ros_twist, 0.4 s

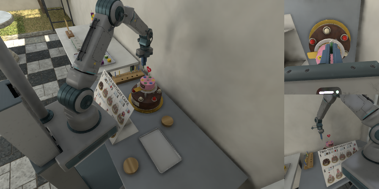R 619 118 285, 1 0 -100, 96 -26 1, 6. Base. Camera -86 -489 882, 54 46 -70, 69 -72 6

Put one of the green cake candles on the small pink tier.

twist: {linear: {x: -0.013, y: -0.171, z: -0.006}, angular: {x: 0.01, y: -0.01, z: 0.04}}
gripper: {position: 0.006}
cmd_vel: {linear: {x: 0.000, y: 0.000}, angular: {z: 0.000}}
